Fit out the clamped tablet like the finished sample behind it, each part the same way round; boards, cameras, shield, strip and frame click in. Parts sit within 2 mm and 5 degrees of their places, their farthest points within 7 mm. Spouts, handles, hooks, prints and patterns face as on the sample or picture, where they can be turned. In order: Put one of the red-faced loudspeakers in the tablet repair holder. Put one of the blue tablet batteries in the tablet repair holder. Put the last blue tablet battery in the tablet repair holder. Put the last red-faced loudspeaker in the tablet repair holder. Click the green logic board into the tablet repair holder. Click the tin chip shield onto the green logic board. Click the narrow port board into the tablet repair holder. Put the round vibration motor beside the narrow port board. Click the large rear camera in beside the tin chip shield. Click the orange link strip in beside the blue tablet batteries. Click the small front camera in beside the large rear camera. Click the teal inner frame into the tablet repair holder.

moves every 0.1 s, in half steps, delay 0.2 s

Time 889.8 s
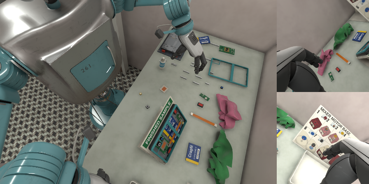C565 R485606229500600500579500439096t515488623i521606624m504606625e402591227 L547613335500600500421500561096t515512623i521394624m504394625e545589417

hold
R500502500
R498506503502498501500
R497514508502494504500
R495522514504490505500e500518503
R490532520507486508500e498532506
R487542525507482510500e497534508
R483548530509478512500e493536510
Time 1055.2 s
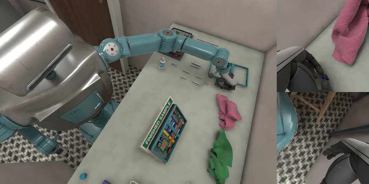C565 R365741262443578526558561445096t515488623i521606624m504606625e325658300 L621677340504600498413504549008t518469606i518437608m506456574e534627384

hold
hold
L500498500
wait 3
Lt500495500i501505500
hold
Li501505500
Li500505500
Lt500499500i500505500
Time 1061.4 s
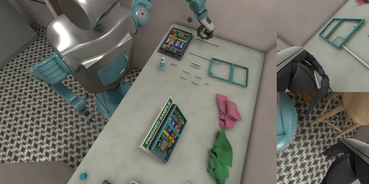C565 R396741320443578526557561445096t515488623i521606624m504606625e356658358 L601659424505600498413505550001t518466606i519443608m507455563e524583475

L428508536
L441516529
L468522513
L492524501
L501518496
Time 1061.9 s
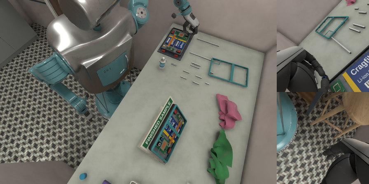C565 R396741320443578526558561445096t515488623i521606624m504606625e356658358 L581661435505600498413505550001t518466606i519443608m507455563e504579479

hold
hold
L500500500499500502500
hold
hold
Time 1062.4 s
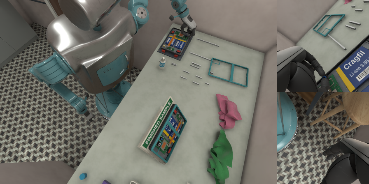C565 R396741320443578526558561445096t515488623i521606624m504606625e356658358 L580664435504600498413505550001t518466606i519443608m507455563e505579478

L503506502500498500500
L504510505500494500500
L503514502
L502512501
L500512500
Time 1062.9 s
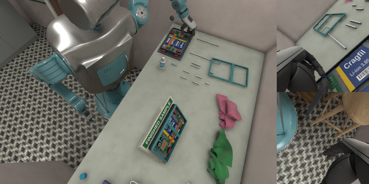C565 R396741320443578526557561445096t515488623i521606624m504606625e356658358 L581666435503600498412504548001t518466606i519443608m507455563e506579478

L500510500
L500508500
hold
L500502500
L500502500
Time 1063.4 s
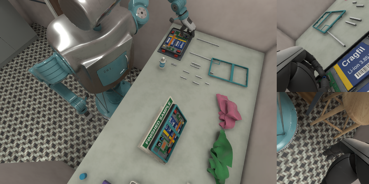C565 R396741320443578526557561445096t515488623i521606624m504606625e356658358 L581669435503600498412504547001t518466606i519443608m507455563e508580479

hold
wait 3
L500502500
hold
hold
Lt501496498i501505497
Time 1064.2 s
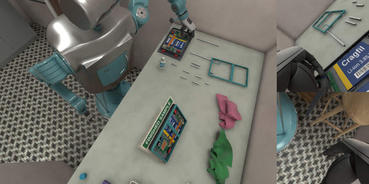C565 R396741320443578526558561445096t515488623i521606624m504606625e356658358 L581669435504600498412504547001t518466606i519443608m507455563e508581479

Lt500499499i500502499
Lt500501500i500499500
Li500498500
Lt500503500i500497500
Lt500503500i500497500
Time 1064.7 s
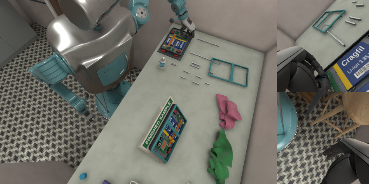C565 R396741320443578526557561445096t515488623i521606624m504606625e356658358 L581669435503600498412504547002t518466606i519443608m507455563e508581479

Lt500502500i499496500m500501504
Lt500499500m500501506
Lt500499500m500500506
Lm500500506
Lm500500505
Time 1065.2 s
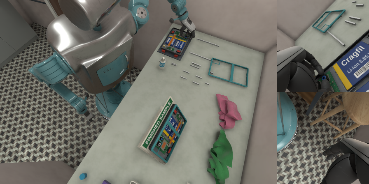C565 R396741320443578526557561445096t515488623i521606624m504606625e356658358 L581669435503600498412504547006t518468606i518438608m507456567e508581479

L501494498m500500504
L501488498i500501500
L500486500502500504500
L502490501505500506500m500500501
L503494500504500505500
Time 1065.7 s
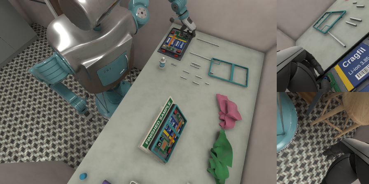C565 R396741320443578526557561445096t515488623i521606624m504606625e356658358 L581667435503600498412504547006t518468606i518438608m507456573e508580478

hold
L500500500
Lt500497500i501503500
Lt500495500i501505500
hold
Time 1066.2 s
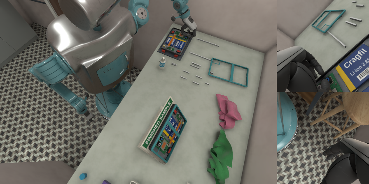C565 R396741320443578526557561445096t515488623i521606624m504606625e356658358 L581666435500600500412500547006t518468606i518438608m507456574e509577477

Li500505500
Li500505500
Lt500499500i501505500
Lt500498500i501504499
Lt500497500
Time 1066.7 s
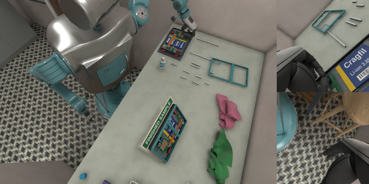C565 R396741320443578526557561445096t515488623i521606624m504606625e356658358 L581666435500600500412500548000t518463606i519446608m507456574e509577477

Lt500496500i500501500
L500502500t500496500
Lt500498500
L500502500t500498498i500503498m500500499
L500504500t500498498m500500497
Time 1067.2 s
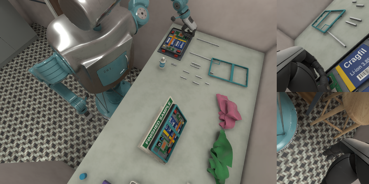C565 R396741320443578526557561445096t515488623i521606624m504606625e356658358 L581667435500600500412500548000t518460607i519448608m507456574e509578477

L500506500
L500506500m500500497
L500508500m500500497
L499510502
L499512502t501496498i501505498
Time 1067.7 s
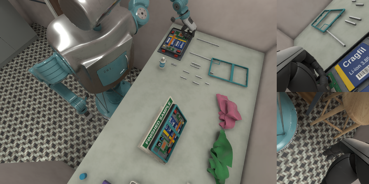C565 R396741320443578526557561445096t515488623i521606624m504606625e356658358 L581668435500600500412500548000t518460606i519449608m507456571e510578477

L497516500t502490495i502510495m500500499
L496518502t502485491i503514491m500500497
L496522502
L496526502m500500497
L496528502m500500497
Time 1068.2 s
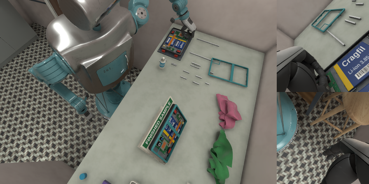C565 R396741320443578526558561445096t515488623i521606624m504606625e356658358 L581669435501600499412501547000t517460605i520450606m507456567e510579478

hold
Lt503485493m500499498
Li503513493
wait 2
L499514502
L502502501t503486493
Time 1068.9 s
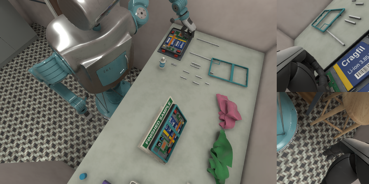C565 R396741320443578526558561445096t515488623i521606624m504606625e356658358 L581669435502600499412502547000t517460604i520450605m507455563e510579478

L502496501t502490496i502508496m500500502
L502488501t501499499i500498500m500503504
L502472501t501505501i499491501m499501509
L506458495t500502501i499495501
L530458473500498500500t500507501i499492501m500499506
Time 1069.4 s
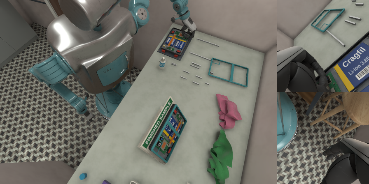C565 R396741320443578526557561445096t515488623i521606624m504606625e356658358 L581668435500600500412500548000t517460605i519449607m507456565e510577476

L557466450t500508501i499492501m500500502
L574482433500498500500t500507500i499493500m500500502
L580494430500498497500
L581500428
L582500429500498497500
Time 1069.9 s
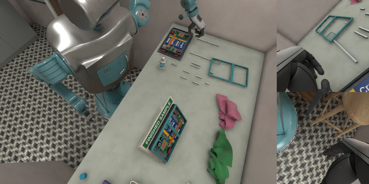C565 R396741320443578526557561445096t515488623i521606624m504606625e356658358 L592659426500600500411500546007t518469606i518437608m506457573e519575473

L582500429498496496500
L581500428
L582500426500498497500
L582500426500498497500
L578502426498498496500
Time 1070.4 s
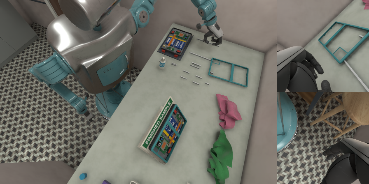C565 R396741320443578526558561445096t515488623i521606624m504606625e356658358 L613659407502600499410502545008t517470606i518436608m506456574e542586466

L574504428498496496500
L567508423498494496500e560666413
L559512414499494494500e551620391
L550506410500496493500
L540508420
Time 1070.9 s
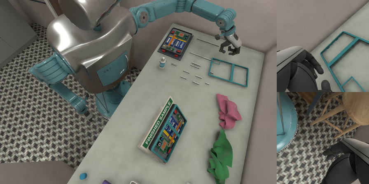C565 R396741320443578526558561445096t515488623i521606624m504606625e356658358 L633660388502600497409503541008t517470606i518436608m506456574e561623452

L531506438501498496500
L521504456501498496500
L511500476
hold
hold
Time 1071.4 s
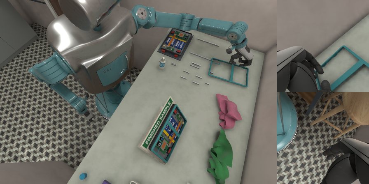C565 R396741320443578526557561445096t515488623i521606624m504606625e356658358 L643662369505600498408506538008t517470606i518436608m506456574e568634429

hold
L498518496
L497536490
L497550488
L498550489
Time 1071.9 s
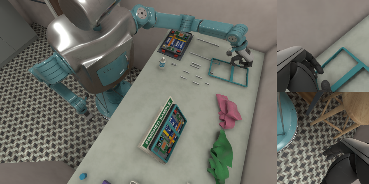C565 R396741320443578526558561445096t515488623i521606624m504606625e356658358 L644664367506600498408507538008t517470606i518436608m506456574e568635428

L498546493498498499500
L498536496
L498522499
hold
hold
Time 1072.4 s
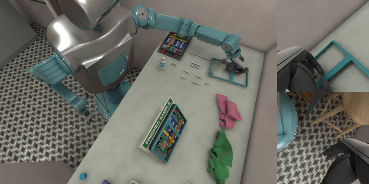C565 R396741320443578526557561445096t515488623i521606624m504606625e356658358 L643676365507600497408507537008t517470606i518436608m506456574e567639427

hold
Lt500495500i500505500
hold
Li501505500
Lt500502500i501505500
Li500503500
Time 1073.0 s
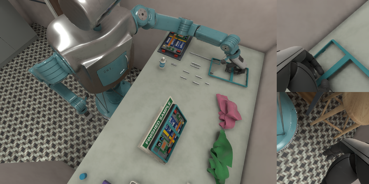C565 R396741320443578526557561445096t515488623i521606624m504606625e356658358 L643676365507600497408507537004t518467607i518440608m506456574e567640427

Lt500500499i500501499
Lt500496498i500502498m500500497
Lt501495498i501503498
Lt501495498i501504498m500500497
Li501505498m500500497
L500488500m500500497
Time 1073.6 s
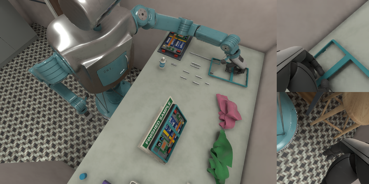C565 R396741320443578526557561445096t515488623i521606624m504606625e356658358 L643676365507600497408507537002t518467606i518442607m506456572e567640427

L500466500t500496498m500500497
L494440505500504500500t500497499i500503499m500500497
L479422514500512500500m500500497
L463430530500524500500
L446458542500532500500
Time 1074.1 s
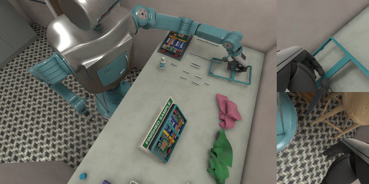C565 R396741320443578526557561445096t515488623i521606624m504606625e356658358 L643669366507600497408507538001t518466606i519443608m506456568e567638428

L439486549500538500500t500495498i501503499m500499500
L436500550500540500500i501504499m500499499e466434599
L433502550499540502500t500494497m500499498
L431502549500540503500
L432502544500542503500
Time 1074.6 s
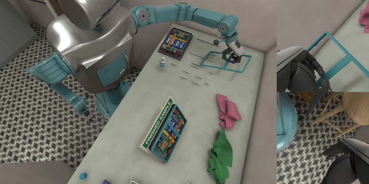C565 R396741320443578526557561445096t515488623i521606624m504606625e356658358 L629660376507600495423508563001t518466607i519444607m506456565e562626449

L435504547500540503500m500500499
L439502552500538500500
L438502553498538499500
L436504552499538502500
L436504550500540503500
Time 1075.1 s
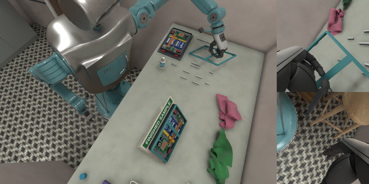C565 R396741320443578526557561445096t515488623i521606624m504606625e356658358 L611660388504600494450507587001t518466607i519444607m506455563e551596462

L431510553502540504500i500506497
L423518560505542504500i501511496
L417530565506542505500
L502500504500498500500t500502501i505529493 B500500500
Lt500501501m500500501
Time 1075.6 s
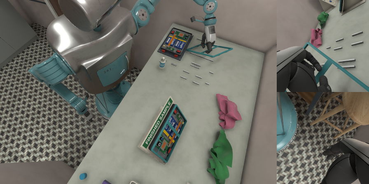C565 R396741320443578527557561445096t515488623i521606624m504606625e356658358 L597657398504599490482511598008t518460604i515419612m506455563e540593471

hold
Lt500499500i500501500
Lm500500499
Lt500499500i500502500
L501502498500502500500
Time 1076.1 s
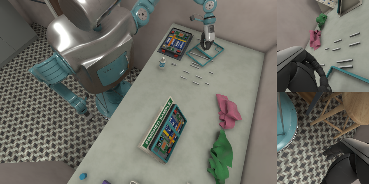C565 R396741320443578526557561445096t515488623i521606624m504606625e356658358 L597656398504599490481511598000t518461605i519447606m506455564e540594471

L503502502500510500500t500502500i500498500m500500502
L508502503500518500500t500507502i499491501m500501505
L512504504500528500500t499509502i498488502m500501510
L512506504502534501500
L514506505502538501500t500504500i499495500m500500506
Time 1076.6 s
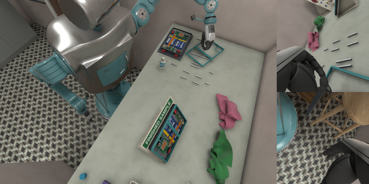C565 R396741320443578527557561445096t515488623i521606624m504606625e356658358 L598657399504599490488511599000t518463605i519445606m506456565e542596470

L515508506502538501500
L515506506502538501500
L514506505503538500500
L514506505503538500500
L514506505503538500500
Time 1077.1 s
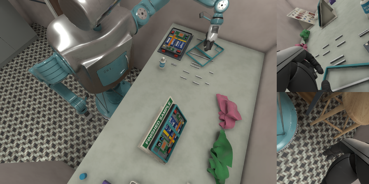C565 R396741320443578527557561445096t515488623i521606624m504606625e356658358 L602658400499599490521510597009t518470606i518436607m506456574e551605464

L514508505503538500500
L514508505503538500500
L514506505503538500500
L514506505503538500500
L512506504503534500500
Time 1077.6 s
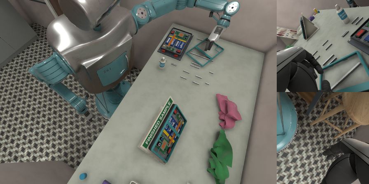C565 R396741320443578526557561445096t515488623i521606624m504606625e356658358 L605660402497600492554508584009t518470606i518436607m506456574e560616454

L510504503503530500500
L508504503503522500500
L505502504501514498500
L502502501500508500500
L500500500
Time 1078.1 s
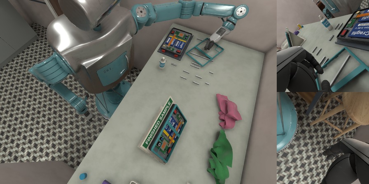C565 R396741320443578527557561445096t515488623i521606624m504606625e356658358 L608661403495600495576507565009t518470606i518436607m506456574e567621441

hold
hold
hold
L498516503
L492534507
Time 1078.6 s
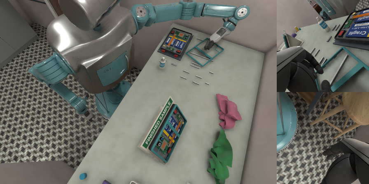C565 R396741320443578527557561445096t515488623i521606624m504606625e356658358 L608661403495600495578507562009t518470606i518436607m506456574e567622440

L490546510
L491548508500498500500
L496542505
L499534502
L500520500
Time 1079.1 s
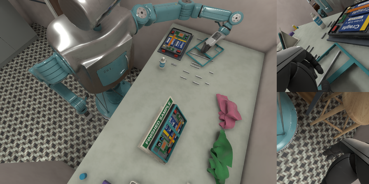C565 R396741320443578527557561445096t515488623i521606624m504606625e356658358 L607670405495600495578507563009t518470606i518436607m506456574e566623443

hold
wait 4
L500498500
hold
hold
hold
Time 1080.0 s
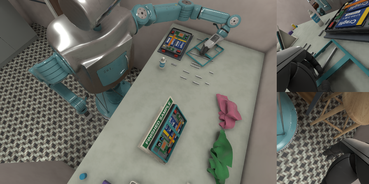C565 R396741320443578527557561445096t515488623i521606624m504606625e356658358 L607675405495600495577507563009t518470606i518436607m506456574e565625443

Lt500495500i501505500
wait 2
Li500505500
hold
Lt500502500i500501500
Lt500499498i500502498m500500499
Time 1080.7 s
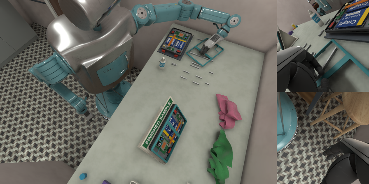C565 R396741320443578527557561445096t515488623i521606624m504606625e356658358 L607674405495600495577507563002t518466606i518441608m507456574e565625443

Lt501497497i501503497m500500497
Lt501497498
Lt500496499i501505498m500500497
L500490500m500500497
L500472500m500500497
L500452500t500495498i501506498m500500497
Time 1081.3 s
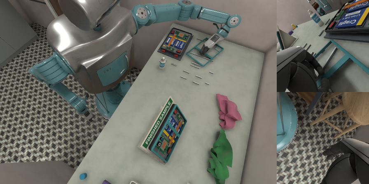C565 R396741320443578527557561445096t515488623i521606624m504606625e356658358 L607674405495600495577507563002t518466606i519441607m507456571e565625443

L500438500
L500440500m500500497
L500454500
L500472500m500500497
L500488500
